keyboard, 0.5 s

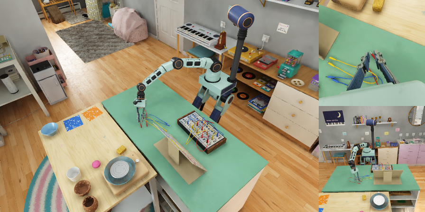R -237 1265 1181, -10 87 -48, -98 1 22, 19. Base. Camera 1342, -4 68 73, 100 6 0

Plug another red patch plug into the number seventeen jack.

> a1 f12 k2 z12
